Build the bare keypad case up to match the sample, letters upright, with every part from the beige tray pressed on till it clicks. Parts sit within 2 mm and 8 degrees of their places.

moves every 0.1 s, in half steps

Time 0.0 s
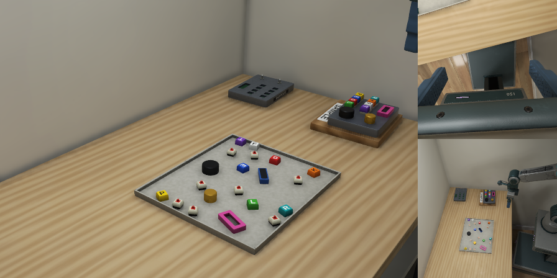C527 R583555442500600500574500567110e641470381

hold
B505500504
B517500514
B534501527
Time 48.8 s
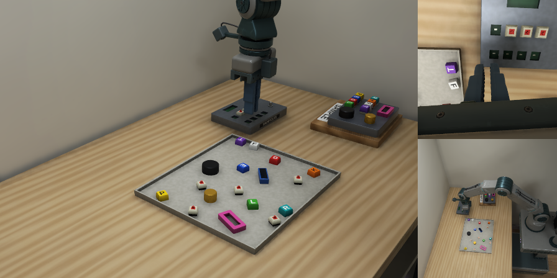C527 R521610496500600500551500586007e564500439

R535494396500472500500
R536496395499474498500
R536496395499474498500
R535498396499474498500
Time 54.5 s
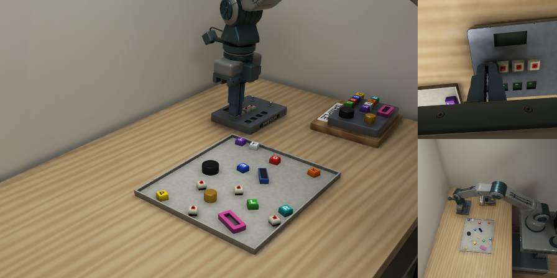C527 R512616507499600500564500577003e557514447

R500526500
R500522500
R500510500
R500498500
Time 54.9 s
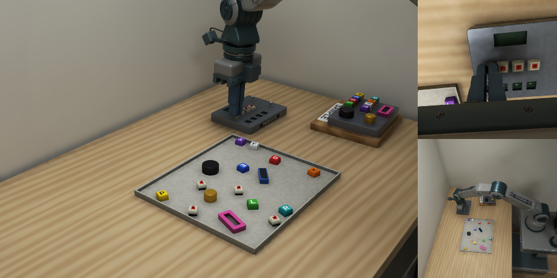C527 R512616507499600500564500577003e558514447

R500494500
hold
hold
R500494500500500500510
R500494500500500500506
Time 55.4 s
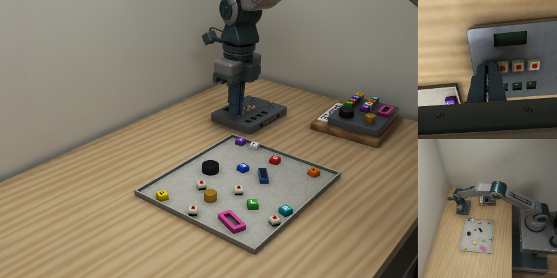C527 R512615508500600500564500577012e558513447

hold
R500502500
hold
hold
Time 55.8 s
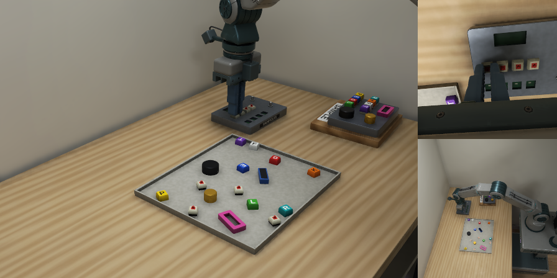C527 R512615507500600500564500577007e558513447

hold
R498484489500498500500
R495470474500494500500
R487470444500488500500
R479484416500482500500
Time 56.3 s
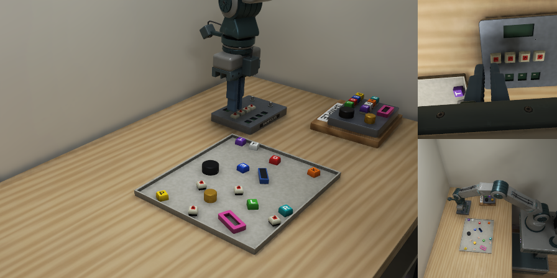C527 R511610502500600500560500580007e559509443

R475494399500478500500
R474496395500478500500e494466439
R475496397499478498500
R475496397499478498500
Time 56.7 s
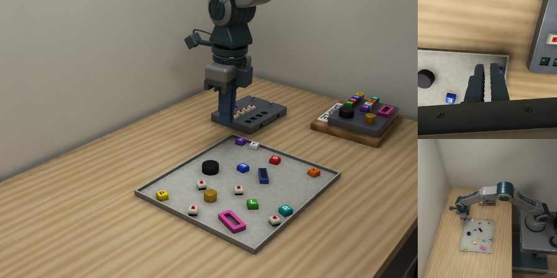C527 R505609481500600500547500588007e558501431

R475496397500478500500
R476496398500478500500
R475498397500478500500
R475498397500478500500
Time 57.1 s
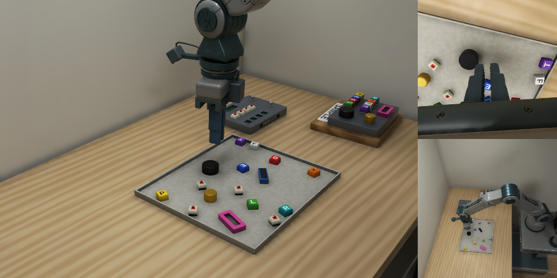C527 R501609459500600500532500595007e558497420

R475498397500478500500
R475498397500478500500
R476500398499478498500
R477500403499480498500
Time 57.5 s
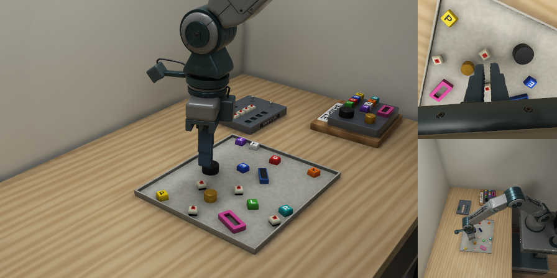C527 R496609437500600500517500599007e558494411

R479500413500482500500
R483500427500484500500
R488502448498488501500
R491506468498492501500
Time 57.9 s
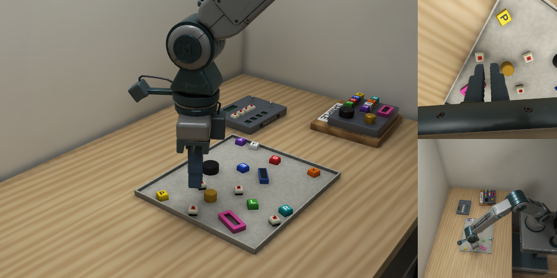C527 R492609422500600500505500600007e557494405

R496506486
hold
R500500500
hold
R500502500
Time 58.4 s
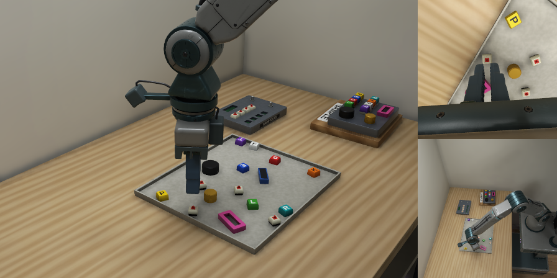C527 R492610420500600500504500600007e557494404

R500516500500502500500
R502532499500504500500
R503540501500504500500
R500536500500504500500
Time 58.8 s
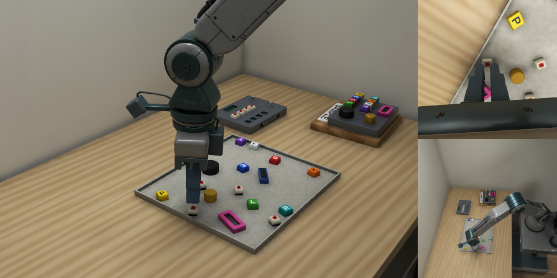C527 R492615420500600500506500600007e554497404

R501524502
R500514500
hold
R502502499
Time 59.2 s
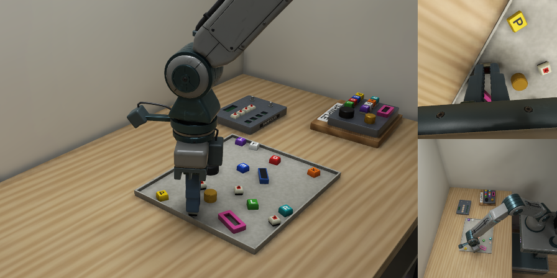C527 R492618420500600500507500600008e552498405

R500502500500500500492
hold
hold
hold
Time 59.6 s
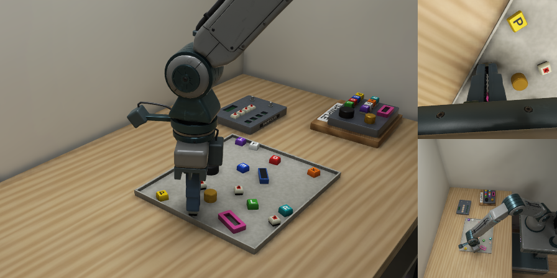C527 R492618420500600500507500600003e552498405

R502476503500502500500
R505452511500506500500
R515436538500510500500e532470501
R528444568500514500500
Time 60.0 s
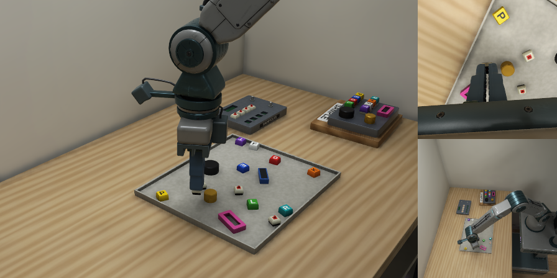C527 R494609425500600500512500599003e557494405

R536464591500518500500
R541484602500518500500
R543496606499518498500
R543500606502518499500
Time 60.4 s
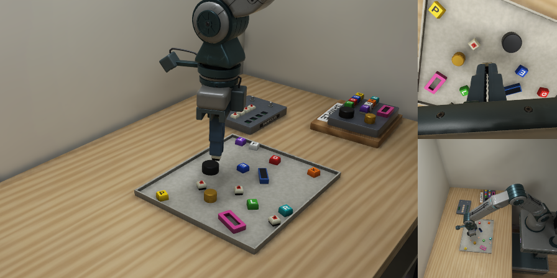C527 R502606446500600499525501597003e561492413

R542500604502520499500
R542500604500518500500
R542500604500518500500
R543502606500518500500
